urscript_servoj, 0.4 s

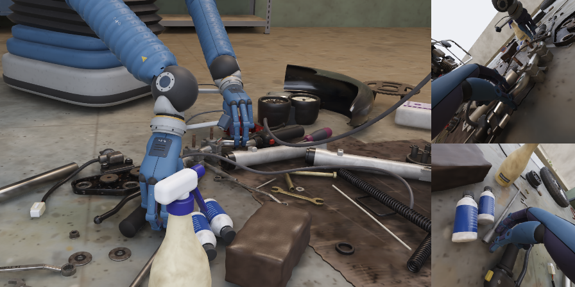R joints 58 18 -13 27 -11 -50 82, 844 -575 16, -1 9 -100, 30 -95 -9, 30, tips 15 20 144, 24 65 142, 6 65 142, -9 32 71. L joints 49 -3 -55 44 -5 -1 27, 778 -217 34, 32 -30 -90, -66 60 -44, 34, tips 15 -17 144, 24 -66 142, 6 -66 142, -9 -32 70. Torso joints 74. Camera 1291 -1135 442, -50 79 -37, 84 54 3
servoj([1.0104, 0.3182, -0.2271, 0.4669, -0.1949, -0.8777, 1.4307]) # right
rq_move(189) # right
set_thumb([0.015, 0.020, 0.144]) # right
set_index([0.024, 0.065, 0.142]) # right
set_middle([0.006, 0.065, 0.142]) # right
set_ring([-0.009, 0.032, 0.071]) # right
servoj([0.8557, -0.0546, -0.9614, 0.7709, -0.0924, -0.0128, 0.4766]) # left
rq_move(181) # left
set_thumb([0.015, -0.017, 0.144]) # left
set_index([0.024, -0.066, 0.142]) # left
set_middle([0.006, -0.066, 0.142]) # left
set_ring([-0.009, -0.032, 0.070]) # left
set_torso([0.074])

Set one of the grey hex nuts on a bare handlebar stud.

servoj([1.0108, 0.3180, -0.2271, 0.4657, -0.1946, -0.8770, 1.4304]) # right
rq_move(221) # right
set_thumb([0.015, 0.028, 0.144]) # right
set_index([0.024, 0.058, 0.142]) # right
set_middle([0.006, 0.057, 0.142]) # right
set_ring([-0.008, 0.032, 0.070]) # right
rq_move(182) # left
set_middle([0.007, -0.067, 0.142]) # left
set_ring([-0.009, -0.032, 0.071]) # left
